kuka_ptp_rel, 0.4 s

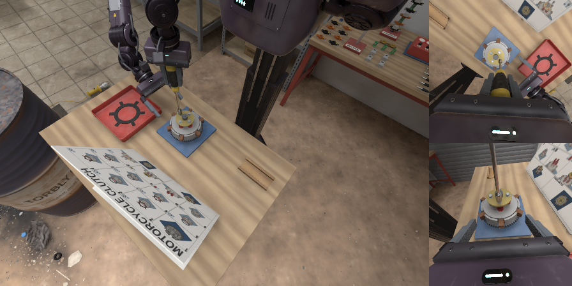R joints 76 73 -127 107 -14 34 -148, 340 -179 937, 0 84 -54, 100 0 0, 110. L joints 132 -14 -118 103 -43 31 -116, 342 -116 1106, 1 0 -100, 56 -83 0, 29. Torso joints 861. Base. Camera 611 255 1539, -38 -28 -88, -65 76 4

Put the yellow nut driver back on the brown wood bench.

R: PTP_REL {A1 0.01, A2 -0.05, A3 0.02, A4 -0.04, A5 -0.01, A6 0.01, A7 0.06}
L: PTP_REL {A1 2.31, A2 4.48, A3 2.64, A4 2.05, A5 -1.51, A6 2.03, A7 2.52}
L: GRIP(0.2)
